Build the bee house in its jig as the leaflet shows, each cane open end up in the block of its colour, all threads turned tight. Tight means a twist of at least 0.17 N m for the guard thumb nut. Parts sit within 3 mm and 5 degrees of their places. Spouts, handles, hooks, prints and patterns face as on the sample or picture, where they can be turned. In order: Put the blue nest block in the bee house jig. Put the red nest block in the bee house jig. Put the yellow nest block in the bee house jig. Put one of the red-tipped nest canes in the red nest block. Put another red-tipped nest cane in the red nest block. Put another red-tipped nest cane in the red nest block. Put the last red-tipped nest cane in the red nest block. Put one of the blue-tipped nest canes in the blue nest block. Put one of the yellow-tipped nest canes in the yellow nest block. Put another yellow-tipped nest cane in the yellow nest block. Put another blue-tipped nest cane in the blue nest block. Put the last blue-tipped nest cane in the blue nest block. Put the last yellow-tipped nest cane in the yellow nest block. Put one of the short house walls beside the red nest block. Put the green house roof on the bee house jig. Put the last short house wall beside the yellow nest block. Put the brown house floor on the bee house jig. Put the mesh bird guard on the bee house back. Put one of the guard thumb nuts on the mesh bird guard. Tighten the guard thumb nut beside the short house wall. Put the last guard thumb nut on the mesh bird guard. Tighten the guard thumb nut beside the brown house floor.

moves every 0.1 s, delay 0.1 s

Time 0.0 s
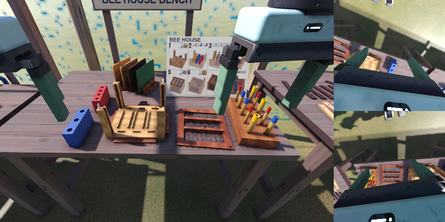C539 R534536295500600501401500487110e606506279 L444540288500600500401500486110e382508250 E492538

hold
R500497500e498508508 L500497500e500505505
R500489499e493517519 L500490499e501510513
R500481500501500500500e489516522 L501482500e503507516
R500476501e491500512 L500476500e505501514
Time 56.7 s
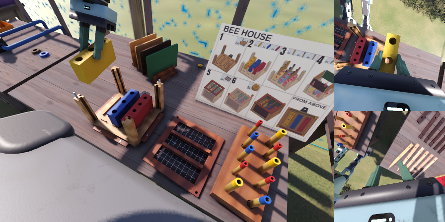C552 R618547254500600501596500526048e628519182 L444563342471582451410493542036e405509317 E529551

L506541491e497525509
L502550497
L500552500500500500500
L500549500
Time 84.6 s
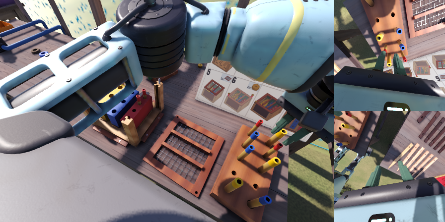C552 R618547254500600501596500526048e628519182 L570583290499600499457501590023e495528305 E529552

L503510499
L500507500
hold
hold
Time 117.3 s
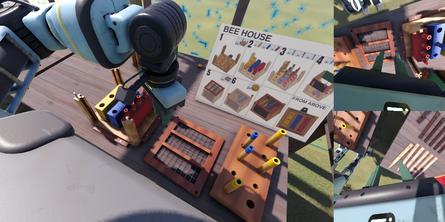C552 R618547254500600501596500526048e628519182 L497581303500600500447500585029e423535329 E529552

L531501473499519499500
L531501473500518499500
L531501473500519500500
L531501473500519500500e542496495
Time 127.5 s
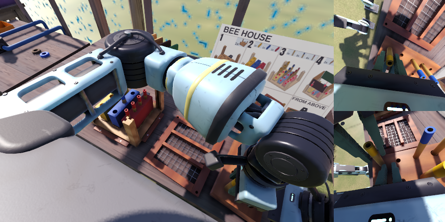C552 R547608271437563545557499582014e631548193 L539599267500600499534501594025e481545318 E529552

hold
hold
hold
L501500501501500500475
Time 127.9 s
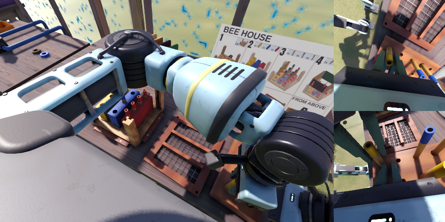C552 R547608271437563545557499582014e631548193 L539599267500600499534501594025e481545318 E529552

hold
L501500501500500500500
L501499501
L501496501
L501494501
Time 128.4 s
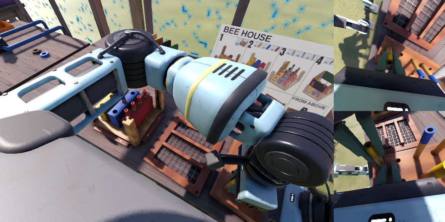C552 R547608271437563545557499582014e631548193 L539599267500600499534501594017e481544318 E529552

L501492501
L501491501
hold
hold
hold
L501492501
hold
L501493501
hold
hold
L501494501
hold
L501493501
hold
hold
hold
L501494501
hold
L501493501
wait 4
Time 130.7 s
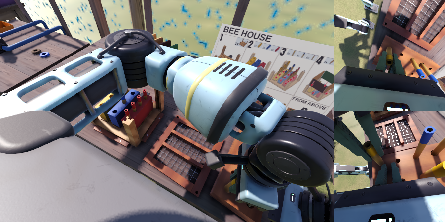C552 R547608271437563545557499582014e631548193 L539598267500600499534501594017e481544318 E529552

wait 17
L501493501
hold
hold
hold
hold
hold
hold
hold
hold
hold
hold
hold
L501493501
hold
hold
hold
hold
hold
hold
hold
L501492501
L501493501
hold
hold
L501493501
hold
hold
hold
hold
hold
hold
hold
L501493501
hold
L501492501
hold
L501493501
hold
hold
hold
L501493501
hold
hold
hold
hold
hold
L501492501
hold
L501493501
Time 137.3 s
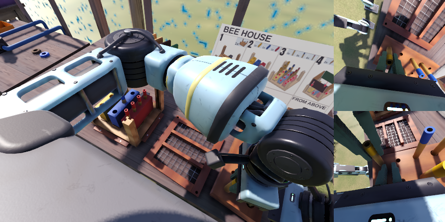C552 R547608271437563545557499582014e631548193 L539598267500600499534501594017e481544318 E529552

hold
hold
L501493501
hold
L501492501
hold
hold
L501493501
hold
hold
L501492501
hold
hold
L501493501
hold
L501493501
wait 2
L501492501
hold
L501493501
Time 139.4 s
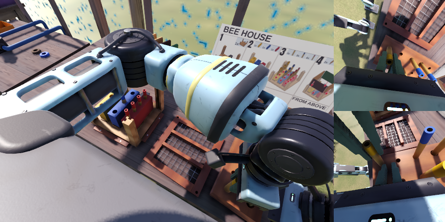C552 R547608271437563545557499582014e631548193 L539597267500600499534501594017e481544318 E529552

hold
L501493501
hold
hold
hold
hold
hold
L501494501
hold
hold
L501493501
hold
hold
hold
L501494501
hold
L501493501
hold
hold
L501494501
hold
hold
L501493501
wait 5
L501494501
hold
hold
L501493501
hold
hold
hold
L501494501
hold
hold
L501493501
hold
hold
hold
L501494501
hold
hold
L501493501
hold
hold
hold
hold
L501494501
hold
hold
L501493501
hold
hold
hold
L501494501
hold
hold
L501493501
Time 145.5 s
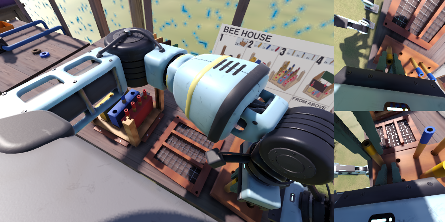C552 R547608271437563545557499582014e631548193 L539597267500600499534501594017e481544318 E529552

hold
hold
L501494501
hold
hold
L501493501
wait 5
L501494501
hold
hold
hold
L501493501
hold
hold
hold
L501494501
hold
hold
L501493501
hold
hold
hold
L501494501
hold
hold
hold
hold
L501493501
hold
hold
hold
L501494501
hold
hold
L501493501
hold
hold
hold
L501494501
hold
hold
L501493501
hold
hold
L501494501
hold
hold
L501493501
hold
hold
hold
L501494501
hold
hold
L501493501
hold
hold
L501494501
hold
hold
L501493501
hold
hold
hold
L501494501
hold
hold
L501493501
hold
hold
hold
L501494501
hold
hold
hold
L501493501
hold
hold
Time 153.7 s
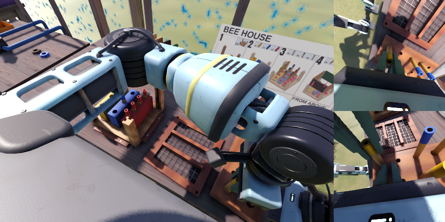C552 R547608271437563545557499582014e631548193 L539596267500600499534501594017e481544318 E529552

hold
L501494501
hold
hold
L501493501
hold
hold
L501494501
hold
hold
L501493501
hold
hold
hold
L501494501
hold
hold
hold
hold
L501493501
hold
hold
hold
L501494501
hold
hold
L501493501
hold
hold
L501494501
hold
hold
L501493501
hold
hold
hold
L501494501
hold
hold
hold
hold
L501493501
hold
hold
hold
L501494501
hold
hold
L501493501
hold
hold
hold
L501494501
hold
hold
L501493501
hold
hold
L501494501
hold
hold
hold
hold
L501493501
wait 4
L501494501
hold
hold
hold
L501493501
hold
hold
hold
L501494501
hold
hold
L501493501
hold
hold
hold
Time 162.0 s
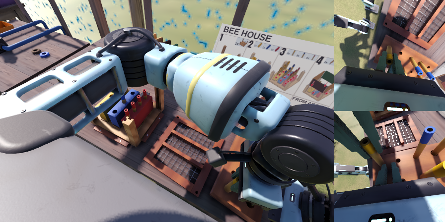C552 R547608271437563545557499582014e631548193 L539596267500600499534501594017e481543318 E529552

hold
L501494501
hold
hold
L501493501
hold
hold
L501494501
hold
hold
L501493501
hold
hold
hold
L501494501
hold
hold
L501493501
hold
hold
hold
L501494501
hold
hold
hold
L501493501
hold
hold
hold
L501494501
hold
hold
L501493501
hold
hold
hold
L501494501
hold
hold
L501493501
hold
hold
hold
L501494501
hold
hold
hold
hold
L501493501
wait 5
L501494501
hold
hold
hold
L501493501
hold
hold
hold
hold
L501494501
hold
hold
hold
hold
L501493501
hold
hold
hold
hold
L501494501
hold
hold
L501493501
hold
hold
hold
L501494501
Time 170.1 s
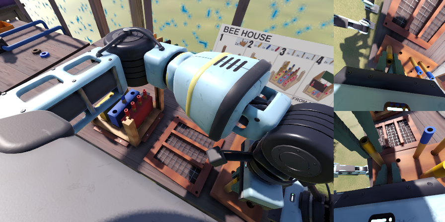C552 R547608271437563545557499582014e631548193 L539595267500600499534501594017e481543318 E529552

hold
hold
L501493501
hold
hold
hold
L501494501
hold
hold
hold
hold
L501493501
hold
hold
hold
hold
hold
L501494501
hold
hold
L501493501
hold
hold
hold
L501494501
hold
hold
L501493501
hold
hold
hold
hold
hold
L501494501
hold
hold
L501493501
hold
hold
hold
hold
L501494501
hold
hold
L501493501
hold
hold
hold
hold
L501494501
hold
hold
hold
hold
L501493501
hold
hold
hold
hold
hold
hold
L501494501
hold
hold
L501493501
hold
hold
hold
hold
hold
L501494501
hold
hold
hold
hold
L501493501
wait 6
L501494501
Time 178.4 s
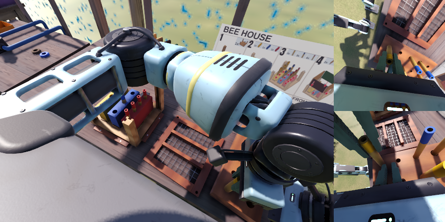C552 R547608271437563545557499582014e631548193 L539595267500600499534501594017e481543318 E529552

hold
hold
L501493501
hold
hold
hold
hold
L501494501
hold
hold
L501493501
hold
hold
hold
hold
hold
hold
hold
L501494501
hold
hold
hold
L501493500
hold
hold
hold
hold
hold
hold
L501494501
hold
hold
L501493501
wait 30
L500493501
hold
hold
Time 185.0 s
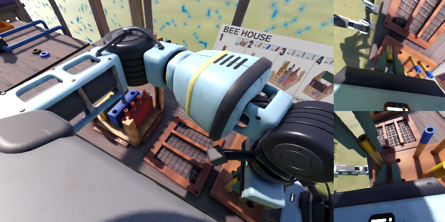C552 R547608271437563545557499582014e631548193 L539594267500600499534501594017e481543318 E529552

hold
L501494500
hold
hold
L501493501
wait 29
L500493500
hold
hold
L501493501
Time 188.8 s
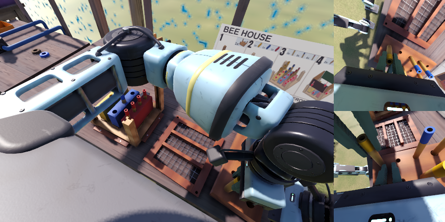C552 R547608271437563545557499582014e631548193 L539594267500600499534501594017e481543318 E529552

hold
hold
hold
L501494500
hold
hold
L500493501
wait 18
L501493500
hold
hold
hold
hold
hold
hold
hold
hold
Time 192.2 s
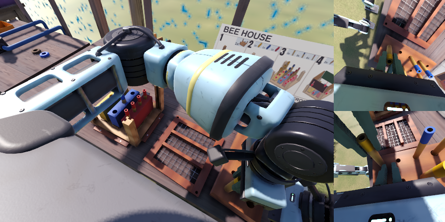C552 R547608271437563545557499582014e631548193 L539594267500600499534501594017e482543318 E529552

hold
hold
hold
hold
hold
hold
hold
hold
hold
hold
hold
hold
hold
L501493501
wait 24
L500493500
hold
hold
L501493501
hold
hold
hold
hold
hold
hold
hold
hold
hold
hold
hold
hold
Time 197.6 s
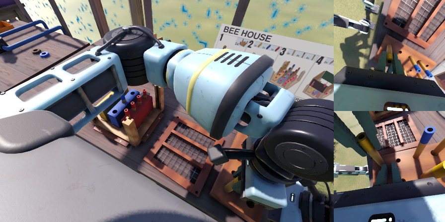C552 R547608271437563545557499582014e631548193 L539593267500600499534501594017e481543318 E529552

hold
hold
hold
hold
hold
hold
hold
hold
hold
hold
hold
hold
hold
L501493500
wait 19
L500493501
hold
hold
hold
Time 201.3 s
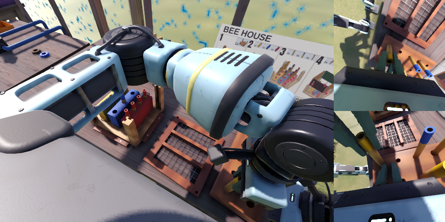C552 R547608271437563545557499582014e631548193 L539593267500600499534501594017e481542318 E529552

hold
hold
hold
hold
hold
hold
hold
hold
hold
hold
hold
hold
hold
hold
hold
L501493501
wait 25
L501493500
hold
hold
hold
hold
hold
hold
hold
hold
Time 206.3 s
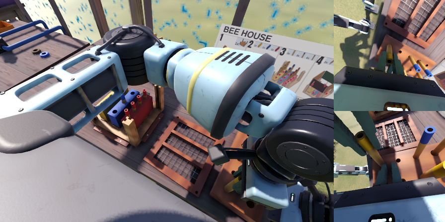C552 R547608271437563545557499582014e631548193 L539593267500600499534501594017e482542318 E529552

hold
hold
hold
hold
hold
hold
hold
hold
hold
hold
hold
L500493501
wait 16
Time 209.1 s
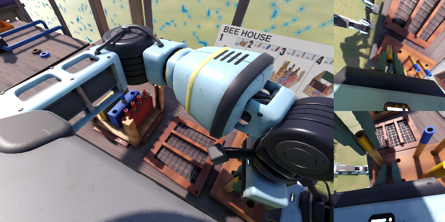C552 R547608271437563545557499582014e631548193 L539593267500600499534501594017e481542318 E529552

L501493500
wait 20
L501493501
hold
hold
hold
hold
hold
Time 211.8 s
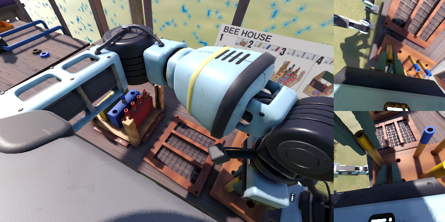C552 R547608271437563545557499582014e631548193 L539592267500600499534501594017e482542318 E529552

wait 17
L500493501
hold
hold
hold
hold
hold
hold
hold
hold
hold
hold
hold
hold
hold
hold
hold
hold
L501493500
hold
hold
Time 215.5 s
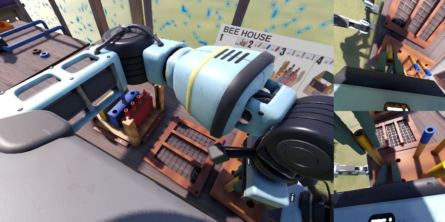C552 R547608271437563545557499582014e631548193 L539592267500600499534501594017e481542318 E529552

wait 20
L501493501
hold
hold
hold
hold
hold
hold
hold
hold
hold
hold
hold
hold
hold
hold
hold
hold
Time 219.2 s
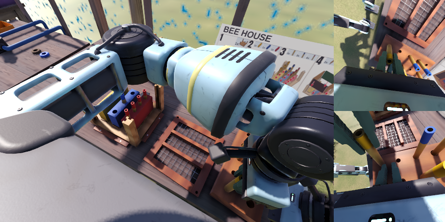C552 R547608271437563545557499582014e631548193 L539592267500600499534501594017e482542318 E529552

hold
hold
hold
hold
hold
hold
L500493500
hold
hold
L501493501
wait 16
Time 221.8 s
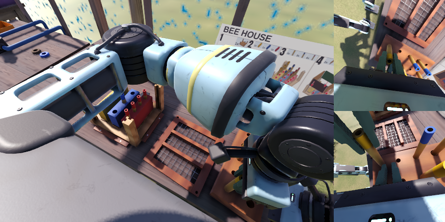C552 R547608271437563545557499582014e631548193 L539592267500600499534501594017e482542318 E529552

hold
hold
hold
hold
hold
hold
hold
hold
hold
L501493500
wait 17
L500493501
hold
hold
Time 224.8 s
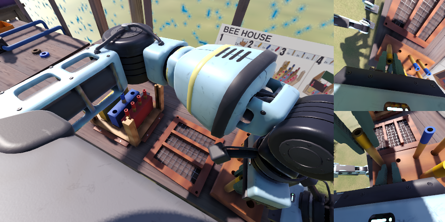C552 R547608271437563545557499582014e631548193 L539591267500600499534501594017e481541318 E529552

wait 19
L501493501
hold
hold
hold
hold
hold
hold
hold
hold
L501494500
hold
hold
L500493501
hold
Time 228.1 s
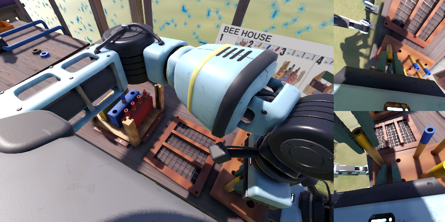C552 R547608271437563545557499582014e631548193 L539591267500600500534500594017e482541318 E529552

hold
hold
L501494500500500500512
hold
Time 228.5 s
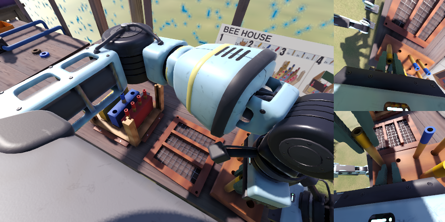C552 R547608271437563545557499582014e631548193 L539590267501600499533500594025e481541318 E529552

L500498501
hold
hold
hold
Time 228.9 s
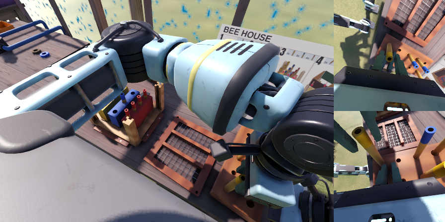C552 R547608271437563545557499582014e631548193 L539589267500600500534500594029e482540318 E529552

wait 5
L500501501
hold
L501501501
hold
L501502501
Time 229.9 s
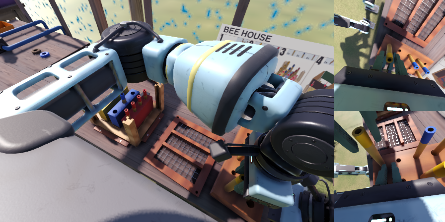C552 R547608271437563545557499582014e631548193 L539590267500600499534500594029e482541318 E529552

L501507501
L501512501
L501509501
hold
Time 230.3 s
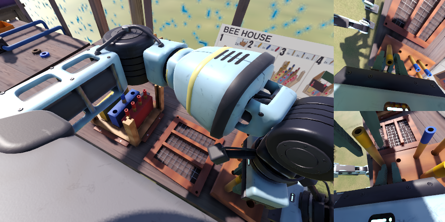C552 R547608271437563545557499582014e631548193 L539593267500600500534500594029e482542318 E529552

hold
L501501501499500501471
hold
L501500501500500500500
hold
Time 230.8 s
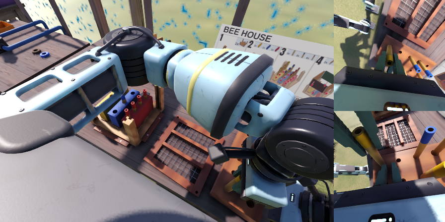C552 R547608271437563545557499582014e631548193 L539593267499600499533501594018e482543318 E529552

L501497500
L501495501
L501493501
L501491500
hold
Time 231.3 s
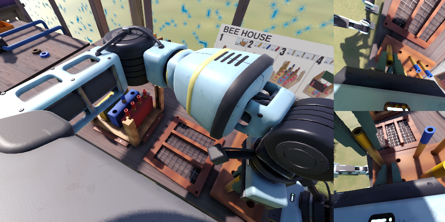C552 R547608271437563545557499582014e631548193 L539593267500600499533501594017e481543318 E529552

hold
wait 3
L500493501
hold
hold
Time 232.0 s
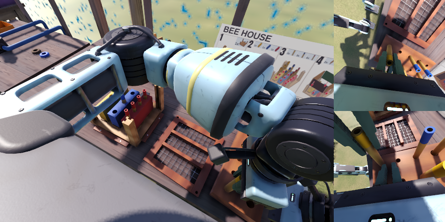C552 R547608271437563545557499582014e631548193 L539593267500600499533501594017e481543318 E529552

R502516498
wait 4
L501493500
hold
hold
hold
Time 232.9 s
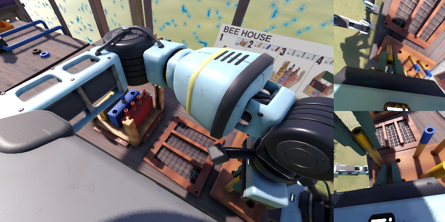C552 R547608271437563545557499582014e631548193 L539593267500600499533501594017e481543318 E529552

hold
hold
hold
hold
hold
hold
hold
hold
hold
hold
hold
hold
hold
hold
hold
hold
hold
hold
hold
hold
hold
L500493500
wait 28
L501493501
hold
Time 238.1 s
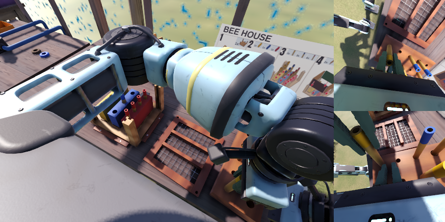C552 R547608271437563545557499582014e631548193 L539592267500600499533501594017e481542318 E529552

hold
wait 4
L500494500
hold
L500493500
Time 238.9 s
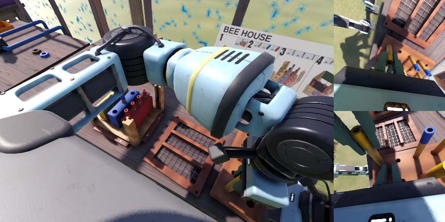C552 R547608271437563545557499582014e631548193 L539592267500600499533501594017e481542318 E529552

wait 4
L501494500
hold
hold
hold
L500493501
hold
hold
hold
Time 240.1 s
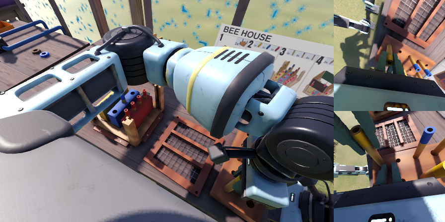C552 R547608271437563545557499582014e631548193 L539592267500600499534501594017e481542318 E529552

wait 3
L501494500
hold
hold
L500493500
hold
hold
